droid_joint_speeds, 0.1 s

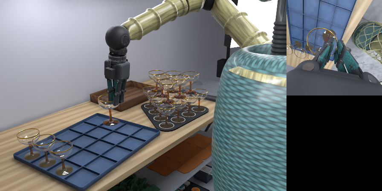R joints 126 19 72 114 -66 -72 -12, 583 104 251, 11 2 -99, -98 -15 -11, 12. Torso joints 565. Camera -215 770 631, 66 -67 -34, -72 -69 -3

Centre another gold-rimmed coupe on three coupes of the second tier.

[0.08, 0.45, -0.06, 0.09, 0.02, -0.15, -0.34, 1.00, -0.005]
